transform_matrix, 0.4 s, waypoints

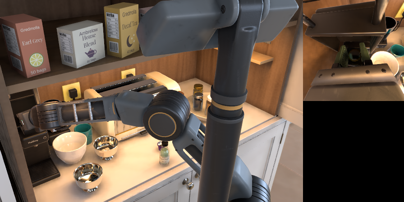R 474 575 240, 75 51 -41, 56 -83 0, 34. Camera -387 348 732, 86 -19 -48, -21 -98 0
matrix: 0.342 0.563 0.753 0.474 0.234 -0.826 0.512 0.575 0.910 0.001 -0.414 0.240; gripper: 0.034

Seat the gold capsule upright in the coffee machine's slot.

matrix: 0.344 0.563 0.752 0.474 0.235 -0.827 0.511 0.576 0.909 0.000 -0.416 0.238; gripper: 0.049
